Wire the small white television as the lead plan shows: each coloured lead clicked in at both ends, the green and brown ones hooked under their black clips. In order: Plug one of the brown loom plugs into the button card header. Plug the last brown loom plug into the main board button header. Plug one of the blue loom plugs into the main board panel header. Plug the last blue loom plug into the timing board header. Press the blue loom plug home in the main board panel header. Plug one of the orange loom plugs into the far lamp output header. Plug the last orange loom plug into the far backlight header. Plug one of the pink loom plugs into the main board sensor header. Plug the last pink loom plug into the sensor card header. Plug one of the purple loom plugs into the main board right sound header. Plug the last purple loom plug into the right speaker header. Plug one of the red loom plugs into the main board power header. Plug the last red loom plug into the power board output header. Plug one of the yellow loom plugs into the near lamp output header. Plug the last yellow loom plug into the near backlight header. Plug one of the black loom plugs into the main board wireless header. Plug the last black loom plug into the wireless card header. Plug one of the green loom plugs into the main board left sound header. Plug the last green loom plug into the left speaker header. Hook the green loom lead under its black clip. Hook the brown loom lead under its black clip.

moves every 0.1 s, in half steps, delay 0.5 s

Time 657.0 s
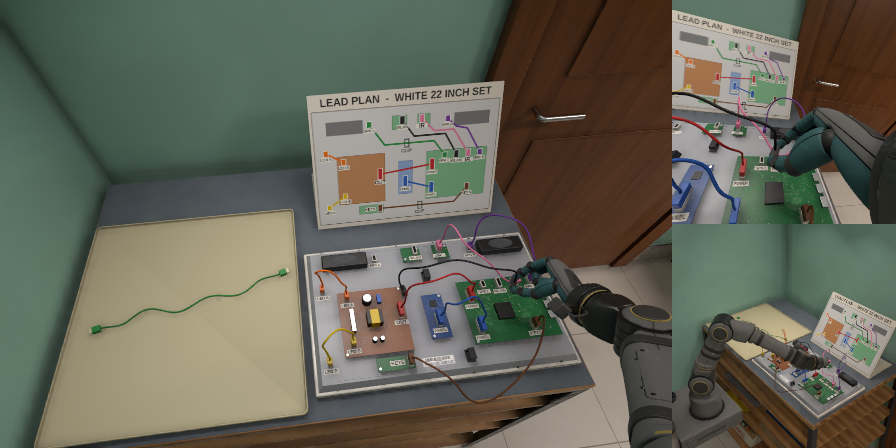C554 R577657326449582525535493593006t513526604i513551605m505538553e553589232

R501512539499484498500
R502504546501478497500
R503500547501474497500
R507500545501468497500
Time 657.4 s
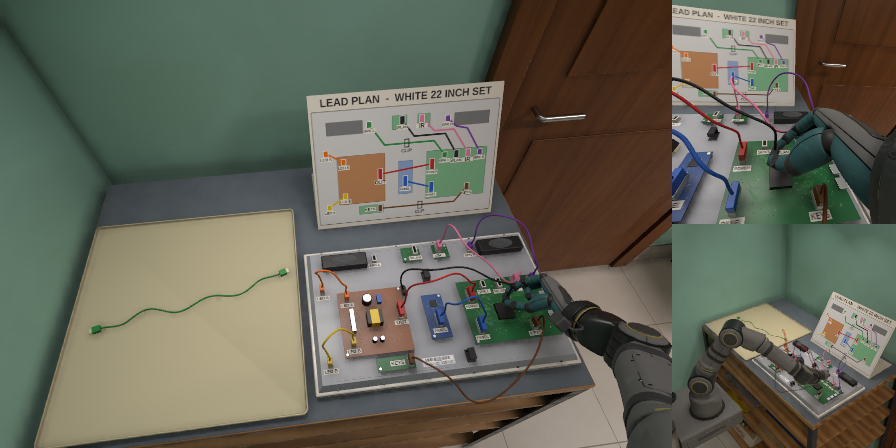C554 R579669326440576524535498594006t513526604i513551605m505538553e558594238

R511500540501462497500
R513502532501456497500
R513502525501456497500
R509502515501468497500
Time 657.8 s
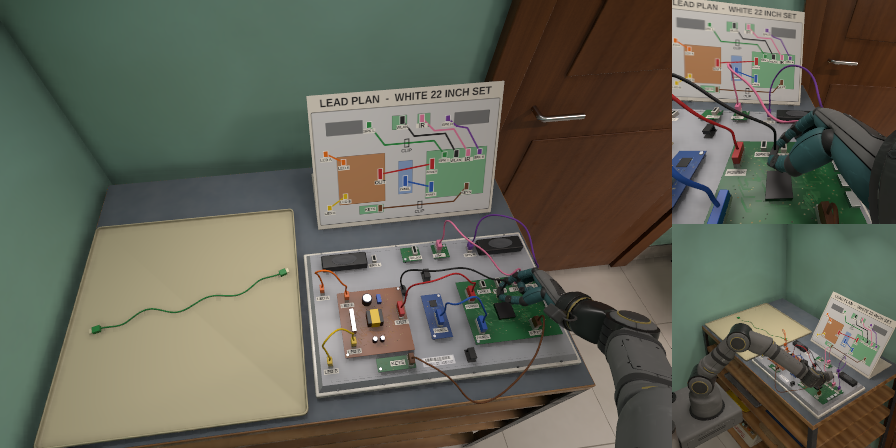C554 R579672332439577519528498596006t513526604i515551606m505538553e562599244

R507500507499482498500
hold
hold
R500500500
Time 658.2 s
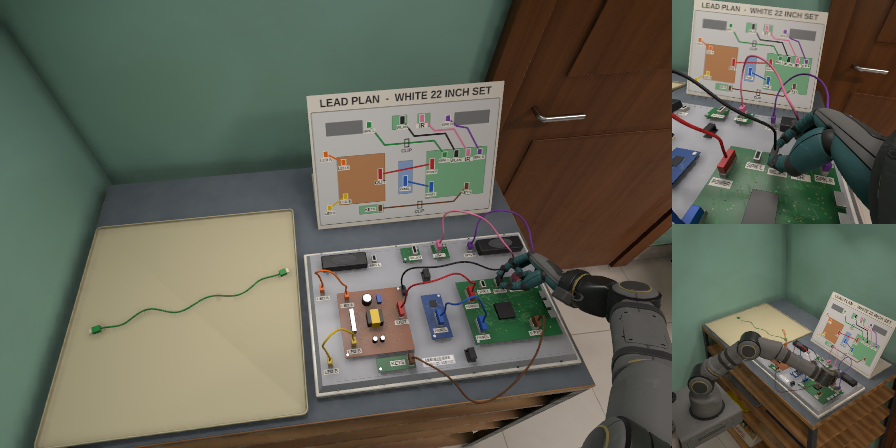C554 R580672338438578507507497600006t512526604i515551606m505538553e567608252

hold
hold
hold
hold
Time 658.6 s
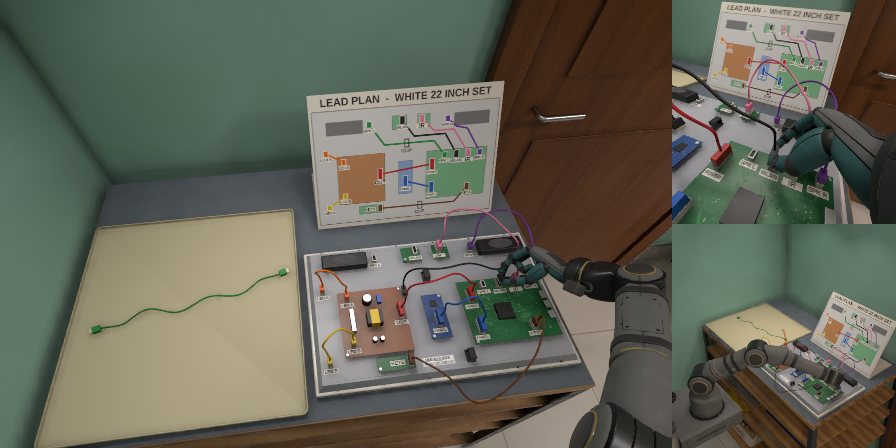C554 R582673340438579497493498600006t512526604i515551606m505538553e570615255

hold
R498498501500504496500
R497498499499506491500
R497498499500510488500
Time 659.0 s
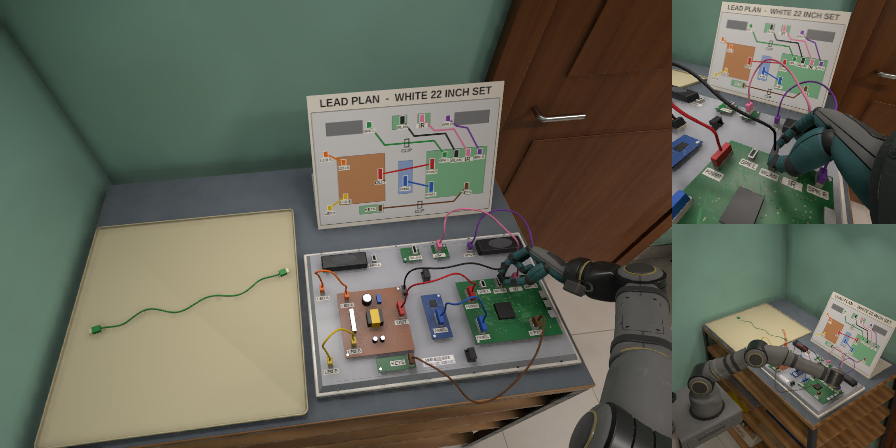C554 R582673340438579497493498600006t512526604i515551606m505538553e570615255

R499500498499510487500
R499500498
hold
hold
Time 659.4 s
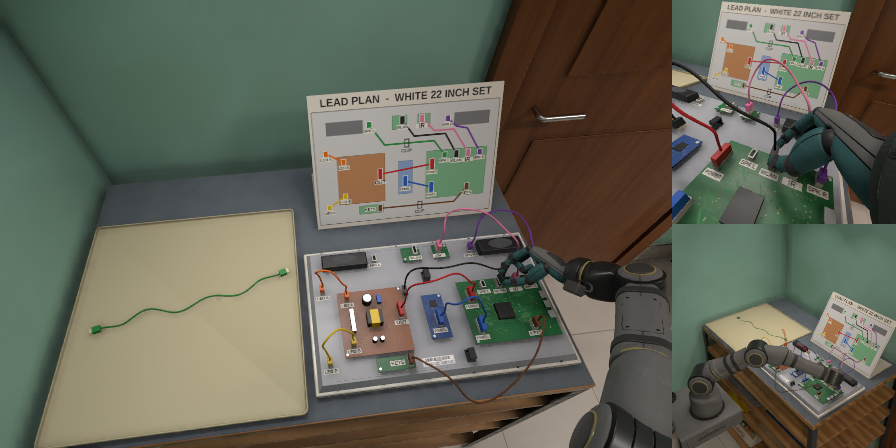C554 R582673340439579498493498600006t512526604i515551606m505538553e570615255

hold
hold
hold
hold
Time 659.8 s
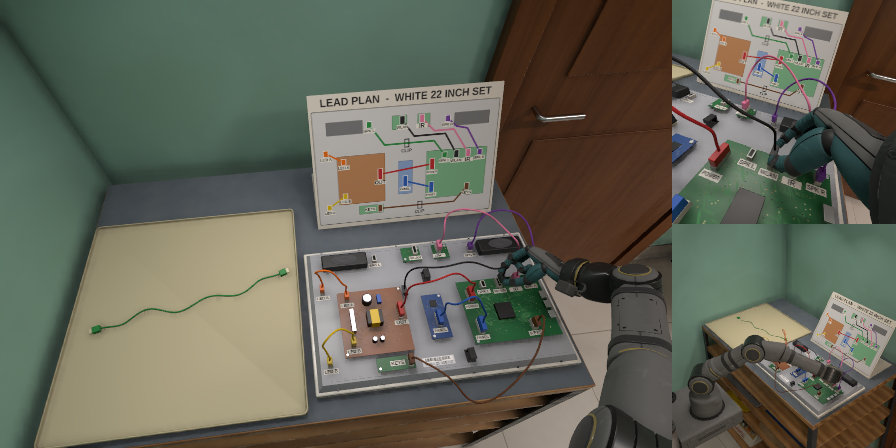C554 R582673340444583500498498600006t512526604i515551606m505538553e567611254

hold
R500502500499502498500
R500504500
R500506500
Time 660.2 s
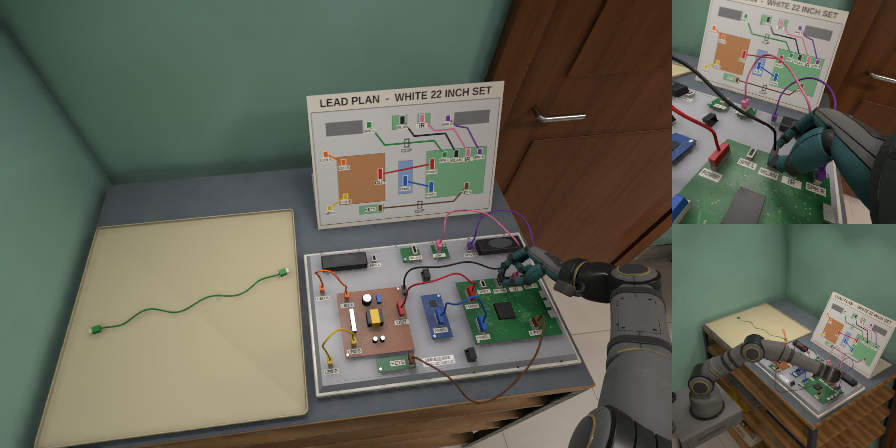C554 R582673339444583500499499600006t512526604i515551606m505538553e567610254

R500508500502500499500
R500508500
R500508500503498501500
R500508500503498501500
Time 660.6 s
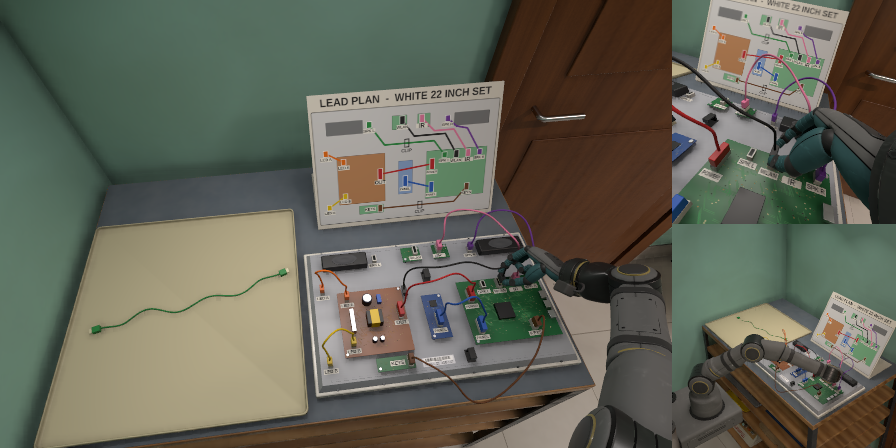C554 R582673339445583500499499600006t512526604i515551606m505538553e566610254

hold
hold
hold
Rt501516495i501483494
